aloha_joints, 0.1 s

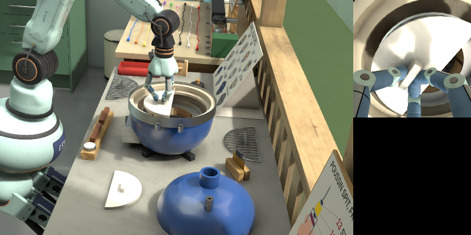R joints 15 5 105 4 60 -16, 404 -103 182, 0 1 -100, 100 -1 0, 6, tips 0 -15 145, 5 7 141, -6 7 142. Torso joints 160. Base. Camera 482 -1634 901, -1 89 -46, 100 5 6
[0.261, 0.081, 1.831, 0.065, 1.044, -0.275, 0.04, 0.000, -0.015, 0.145, 0.005, 0.007, 0.141, -0.006, 0.007, 0.142, 0.160, 0.000, 0.000, 0.000]

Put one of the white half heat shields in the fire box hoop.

[0.259, 0.096, 1.852, 0.071, 1.008, -0.288, 0.18, 0.000, 0.015, 0.125, -0.021, -0.012, 0.115, 0.021, -0.012, 0.115, 0.160, 0.000, 0.000, 0.000]
